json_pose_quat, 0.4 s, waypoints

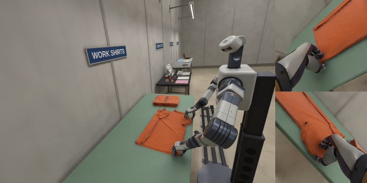R 351 -172 19, 14 7 -99, 90 41 16, 41, tips 15 18 124, 21 74 125, 4 74 125, -12 75 122, -28 78 110. L 341 338 18, 14 0 -99, -99 -5 -14, 25, tips 15 -26 124, 21 -65 126, 4 -67 125, -13 -65 122, -28 -69 110. Base. Camera 161 1076 795, 51 -79 -33, -86 -51 -11
{"right": {"position": [0.351, -0.172, 0.019], "rotation": [0.040, 0.538, 0.839, 0.067], "gripper": 0.041, "thumb": [0.015, 0.018, 0.124], "index": [0.021, 0.074, 0.125], "middle": [0.004, 0.074, 0.125], "ring": [-0.012, 0.075, 0.122], "little": [-0.028, 0.078, 0.110]}, "left": {"position": [0.341, 0.338, 0.018], "rotation": [0.049, -0.722, 0.689, -0.050], "gripper": 0.025, "thumb": [0.015, -0.026, 0.124], "index": [0.021, -0.065, 0.126], "middle": [0.004, -0.067, 0.125], "ring": [-0.013, -0.065, 0.122], "little": [-0.028, -0.069, 0.110]}, "base": [0.000, 0.000, 0.000]}

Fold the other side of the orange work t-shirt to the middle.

{"right": {"position": [0.355, -0.170, 0.018], "rotation": [0.042, 0.538, 0.839, 0.068], "gripper": 0.028, "thumb": [0.015, 0.024, 0.124], "index": [0.021, 0.066, 0.126], "middle": [0.004, 0.065, 0.125], "ring": [-0.012, 0.066, 0.122], "little": [-0.028, 0.073, 0.110]}, "left": {"position": [0.344, 0.338, 0.016], "rotation": [0.050, -0.722, 0.689, -0.050], "gripper": 0.012, "thumb": [0.015, -0.032, 0.124], "index": [0.021, -0.055, 0.125], "middle": [0.004, -0.060, 0.125], "ring": [-0.013, -0.055, 0.122], "little": [-0.028, -0.059, 0.110]}}
